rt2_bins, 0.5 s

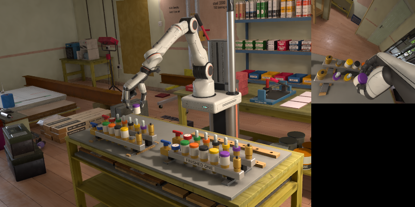R 727 47 221, -2 0 -100, 90 -43 -1, 33, tips 21 39 176, 34 94 178, 9 93 178, -15 61 79, -31 60 72. Base. Camera 1916 1473 742, -66 -70 -27, -71 70 -8

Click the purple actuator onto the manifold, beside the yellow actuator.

0 202 179 116 128 129 156 221 128 128 128 128 128 128 128 128 128 128 128 128 128 128 128 128 128 128
